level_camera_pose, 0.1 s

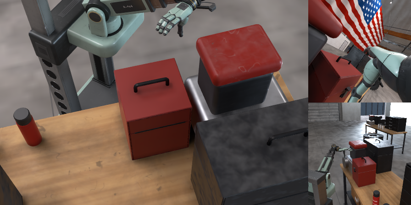R 35 1222 1145, -41 72 -56, -42 -70 -58, 96, tips 15 -36 106, 21 130 107, 4 130 108, -13 131 104. Camera 2487, -2 82 57, 100 2 0
R509805536459572444458430442096t500500500i500500500m500500500r500500500

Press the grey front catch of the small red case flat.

R509802537465580451455440434096t500499500
